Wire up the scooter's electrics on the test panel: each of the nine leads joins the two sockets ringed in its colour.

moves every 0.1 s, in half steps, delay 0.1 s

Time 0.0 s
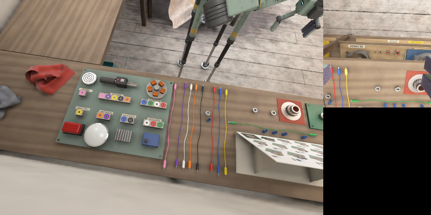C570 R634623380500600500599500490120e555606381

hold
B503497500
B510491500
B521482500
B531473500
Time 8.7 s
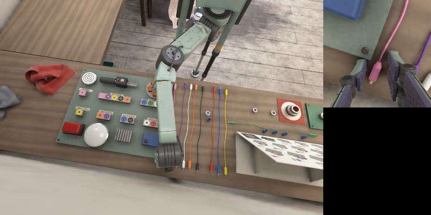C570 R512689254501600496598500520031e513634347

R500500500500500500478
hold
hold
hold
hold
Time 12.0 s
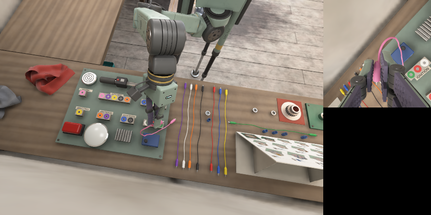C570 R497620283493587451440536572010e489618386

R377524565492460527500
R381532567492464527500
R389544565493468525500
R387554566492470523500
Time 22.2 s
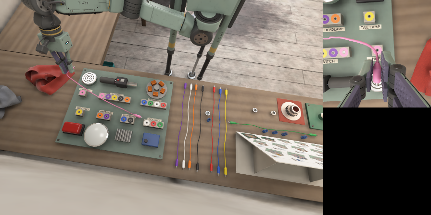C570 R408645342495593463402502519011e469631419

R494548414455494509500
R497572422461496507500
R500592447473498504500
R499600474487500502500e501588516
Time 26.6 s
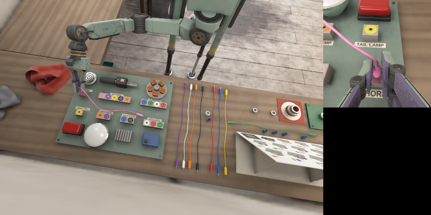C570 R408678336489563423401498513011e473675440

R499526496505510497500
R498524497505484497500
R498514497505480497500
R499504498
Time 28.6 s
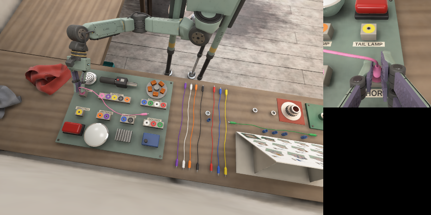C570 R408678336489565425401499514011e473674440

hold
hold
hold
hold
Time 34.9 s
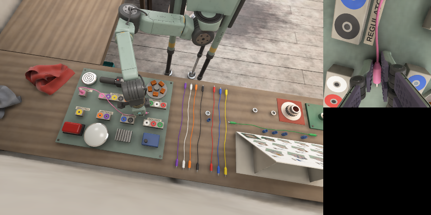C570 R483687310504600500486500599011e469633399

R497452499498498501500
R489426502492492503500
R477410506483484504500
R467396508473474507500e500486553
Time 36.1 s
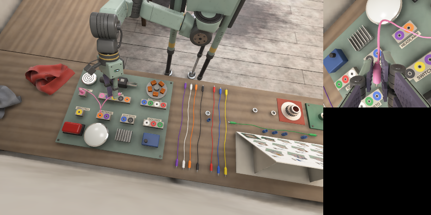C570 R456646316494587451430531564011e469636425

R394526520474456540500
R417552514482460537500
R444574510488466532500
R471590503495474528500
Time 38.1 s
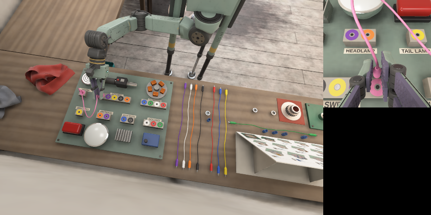C570 R432677327490572431401500514011e474672443

hold
hold
hold
R499490503500500500494
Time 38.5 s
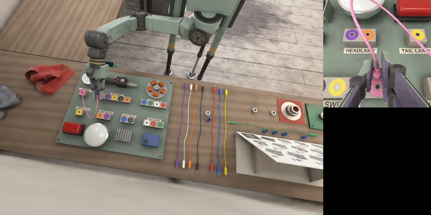C570 R432677327490572431401500514011e474672443

R501482504498500501494
R504482519498500501494
R504490531
R503498525
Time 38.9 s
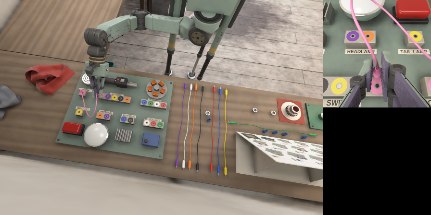C570 R432675328490571430401500514011e474671444

R500506510
R500512500
R500516500
R500516500
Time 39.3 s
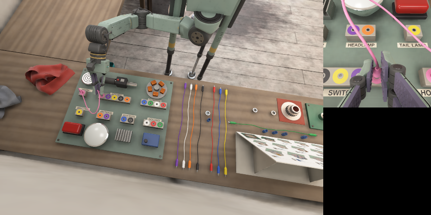C570 R432675332490571430401500514011e475672446

R500516500
R501514497
hold
hold
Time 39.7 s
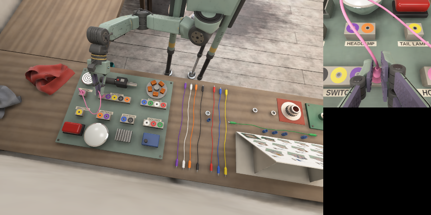C570 R432677332490570430401499514011e476674447

hold
R501514497
R501518497503498501500
R501524497503484501500
R499530496503476501500
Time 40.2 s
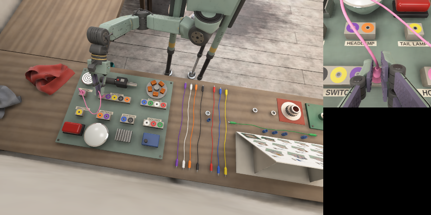C570 R432677332490570430401499513011e476674447

R499530496503492498500
R499522496503520498500
R501520497504536499500
R501520497503534498500
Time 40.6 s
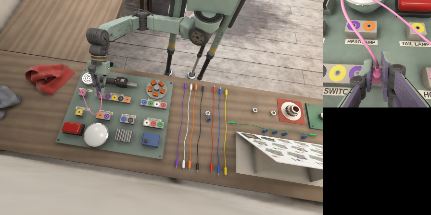C570 R432678332489570430401498514011e476675446

R501520497503508498500
R499518498505482497500
R499508498505480497500
R500498500
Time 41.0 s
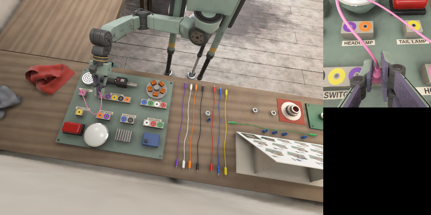C570 R432679331488570430401499516010e477675448

R501496502
hold
hold
R501498502500500500510
R501500502500500500508
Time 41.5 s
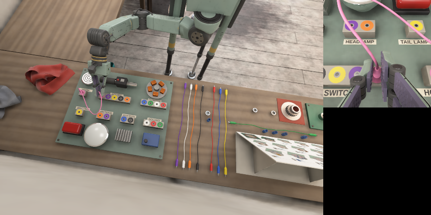C570 R432679331489571431401499515010e476674447

hold
R499498503
R501484516
R504464534
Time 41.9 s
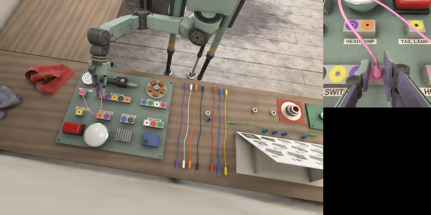C570 R433678332489571431401499514019e476674447

R506442544507500500500
R507424541516500499500
R504408524531498496500
R507398507541498493504
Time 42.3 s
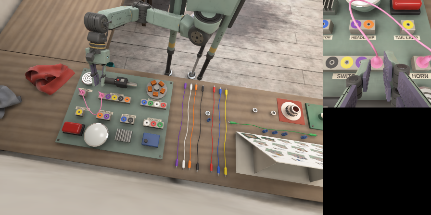C570 R434665340489576436401499515019e476665450

R532400497548500491500
R563416500546500493500
R595446504537500497500
R615480508525500497500
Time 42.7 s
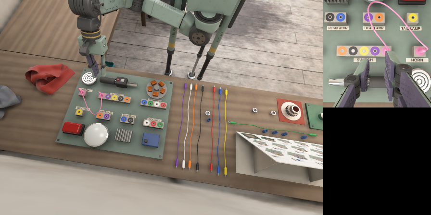C570 R442646341494593463401500514023e472637438

R627496512518500497500e523444518
R630500512515500497500e526442521
R630502512515500497500
R630504512514500495500
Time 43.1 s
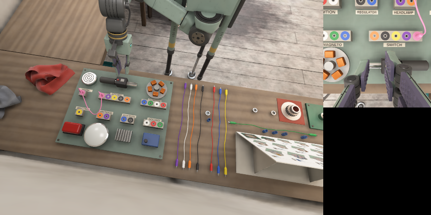C570 R468645343495597476401498514023e476624439

R632502511515500494500
R632500511515500494500e498476470
R631500509514498495500e491486455
R632502511514498495500e486492441
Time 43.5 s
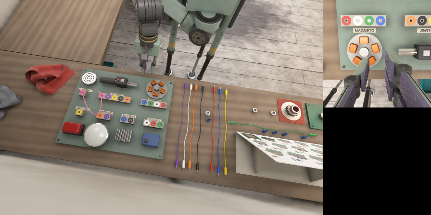C570 R495645345497599486401499514023e478617437

R632502511515500497500e485494425
R631504509515500497500e482498408
R626512510514500495500e488500401
R621526509514500495500e491502399
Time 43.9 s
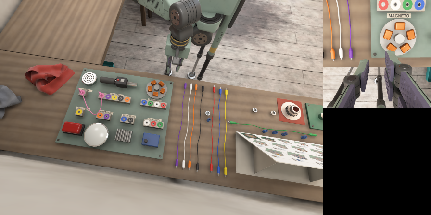C570 R521645347498600496401498514023e475615422

R596554509511500495500e493510422
R565582506508500494500
R533600502
R514606500
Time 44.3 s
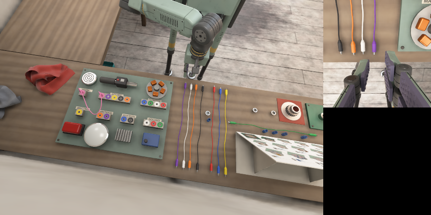C570 R538657349499600504401499514023e474616407

R504602499
R501592502
R500572500
R500552500
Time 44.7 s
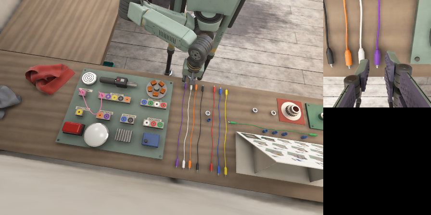C570 R539678349501600504401500514023e471623405

R500526500
hold
R500500500
hold
R500502500
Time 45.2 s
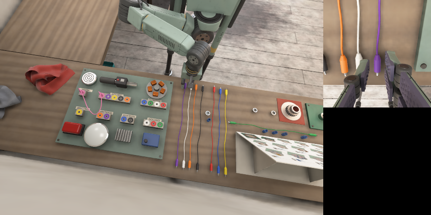C570 R539683349501600503401500514023e470626405

R500512500
R500524500
R500530500
R501530502
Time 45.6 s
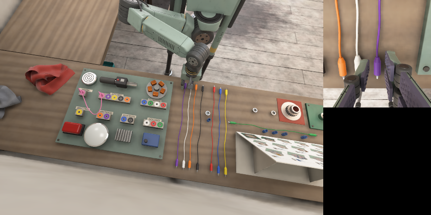C570 R539686349501600503401500514023e470627405

R501526502
R500524500
R500516500
hold
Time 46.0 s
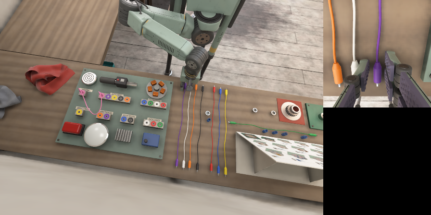C570 R539690349500600503401500514022e469629405

hold
R500504500
R500500500502500499490
R500500500502500499487
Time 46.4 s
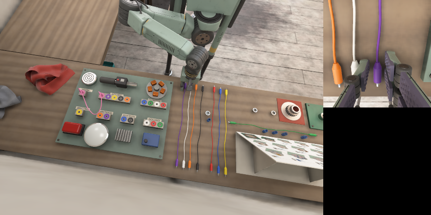C570 R539690349500600503401500514022e469628405

hold
hold
hold
hold
R500498500500500500497
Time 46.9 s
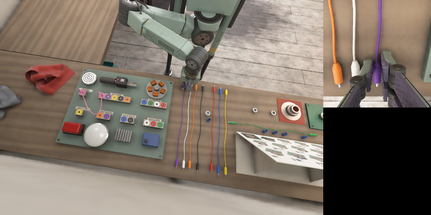C570 R539690349500600503401500514011e469628405

hold
R500500500
hold
hold
R500476500
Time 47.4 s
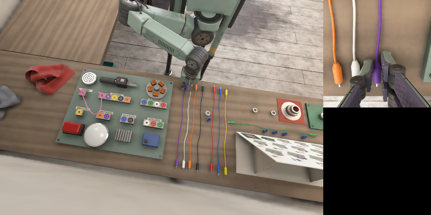C570 R539690349500600503401500514011e469628405

R501448497497500499500
R500418493491500501500
R499400491485500503500
R498380489482500503500
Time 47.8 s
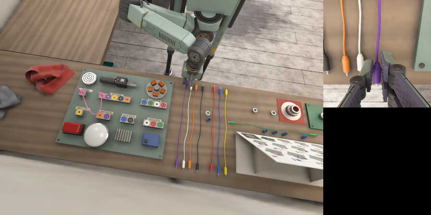C570 R539678348500600499401500514011e470625406

R498370489480500502500
R498364489478500503500
R495364486478500503500e517464510
R485368479476500504500e509482492
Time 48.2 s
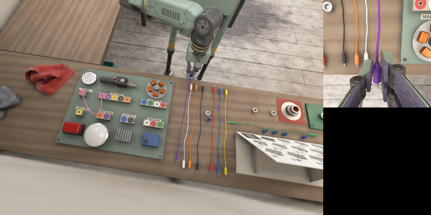C570 R539651346498599484401500514011e473617412

R471380469475500503500e504494488
R440420449473500504500
R409464432473500504500
R390502423478500503500e478552525
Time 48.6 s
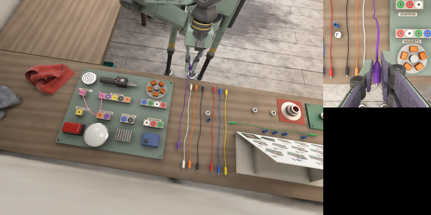C570 R530631338495594466401500514011e474615411

R389522424480500502500e479556526
R389530424479502505500
R385534422479502505500
R387534420481500504500
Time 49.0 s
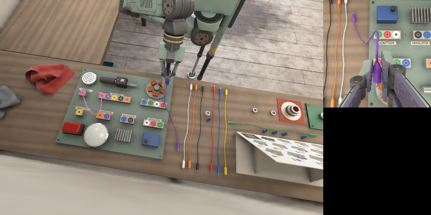C570 R508635323494588454401500514011e470627415

R389534424481500504500
R389532424479500505500
R388534422478502503500
R392536424479502505500
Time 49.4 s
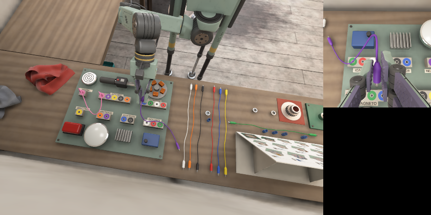C570 R485641307493581443401500513011e467640414

R394542427481502504500
R409558439483500504500
R430578451488500504500
R460590470492500503500
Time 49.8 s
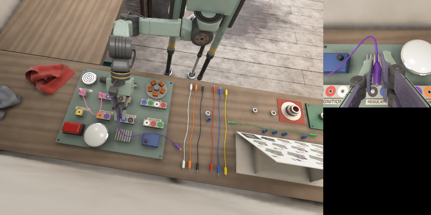C570 R465651294491574433401500513011e466652411

R480596485494502502500
R495594496
R498586501
R501568502500500500500
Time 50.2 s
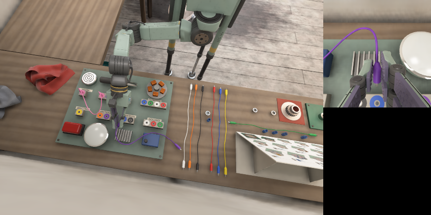C570 R461670291490572431401500514011e466665414

R499552503
R501530504
R500512507
R502498513
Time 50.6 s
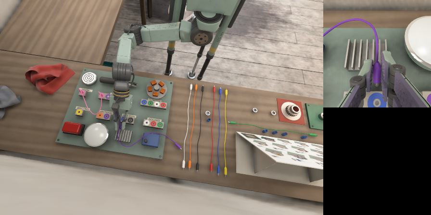C570 R461679291490572431401500514011e468672416

R503492518
R504490519
R504490519
R504492519
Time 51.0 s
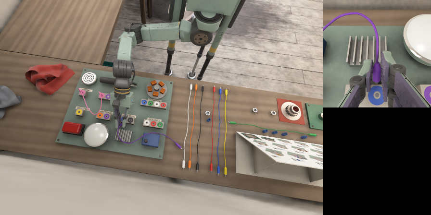C570 R462678294490571431401500514011e468672419

R501492516
R501474509
R496450505
R482434503
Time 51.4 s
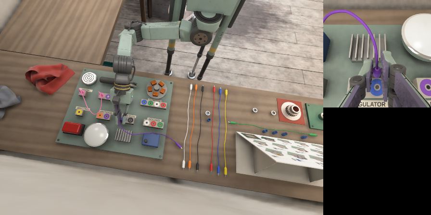C570 R462674297490572431401500514011e468671421

R462436505
R432458511
R413488514
R417520514
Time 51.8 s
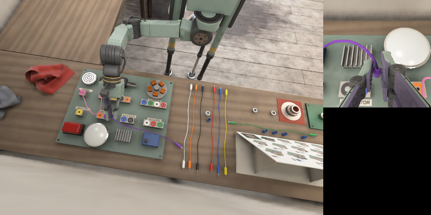C570 R452663299490572431401500514011e467663419

R441544509
R469552504
R488546501
R500526500
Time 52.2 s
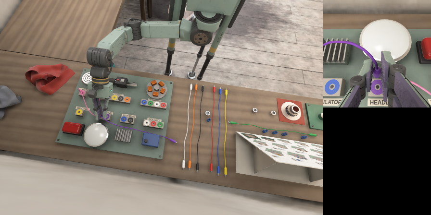C570 R441672300491572431401500514011e467667421

R500510500
hold
R500500500
R499500503500500500494
R501500516500500500494
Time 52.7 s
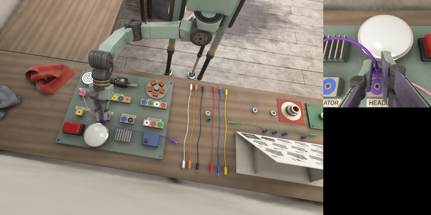C570 R441674300490572431401500514011e468669421

R503500529502500499494
R504502524
R501508509
R500514500
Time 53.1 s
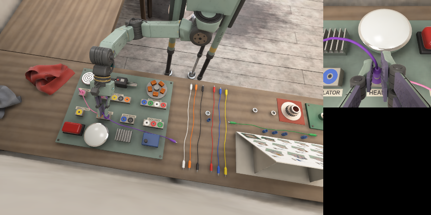C570 R442674305491572432401500514011e468670425

R499516498
R500516500
R500516500e503518498
R500514500e502514496
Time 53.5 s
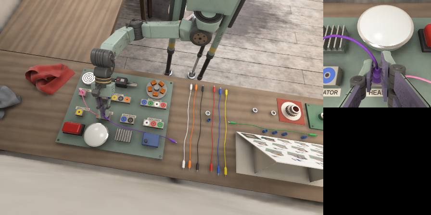C570 R442677304490572431401500514011e469672425

hold
hold
R502514499503500501500
R501516497501498502500
R501522497501484502500
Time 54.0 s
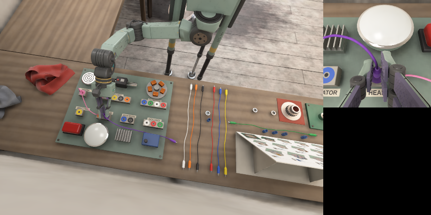C570 R442677304490572431401500514011e469673425

R501528497502474499500
R501528497502492499500
R501522497503520501500
R501522497504536499500
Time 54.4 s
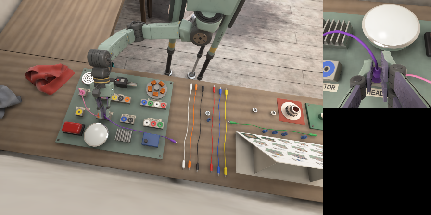C570 R442679304496571429400499505011e469675425

R501520497505534497500
R501520497505510497500
R499518498503484498500
R499508498503480498500
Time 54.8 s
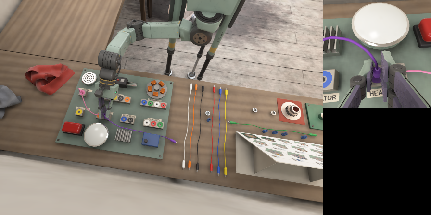C570 R442679304483571432403498523011e469674426

R500498500503490498500
R500496500
hold
hold
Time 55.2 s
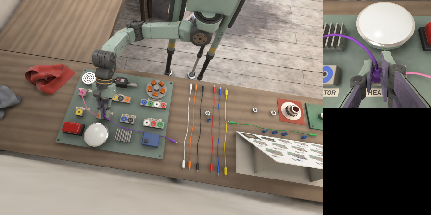C570 R442679304489572431401499514011e469674425

R500498500500500500510
R500500500500500500508
hold
R499500503
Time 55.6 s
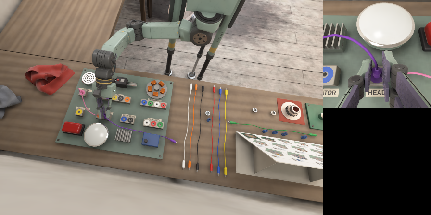C570 R442678304489572431401499514018e469673425

R503484518
R506464533
R505440543506502498500
R506422540514504495500
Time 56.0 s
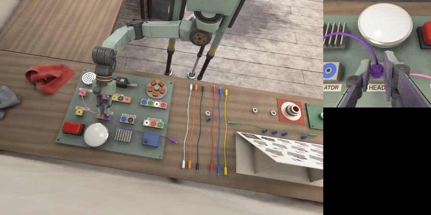C570 R442675308489572431401499514019e469672428

R504404527529510490500
R509394506541516486504
R530402484543528485500
R557418470541540482500
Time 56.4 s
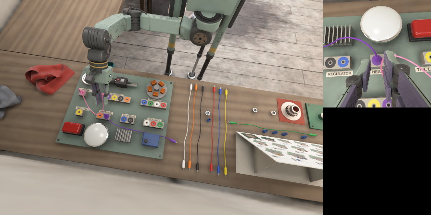C570 R443657313490584446402502521020e467651423

R587452457532552483500
R607480450521560485500
R621496446515566490500
R625498445512568492500
